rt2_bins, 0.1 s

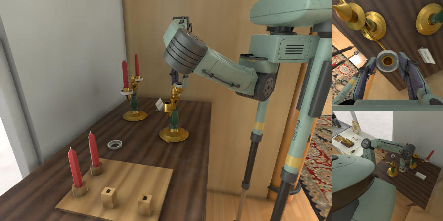R 495 -179 214, 0 0 -100, 62 -78 0, 56. Base. Camera 567 716 440, -1 -92 -38, -100 1 0

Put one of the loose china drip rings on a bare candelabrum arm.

0 128 128 126 128 128 128 148 128 128 128
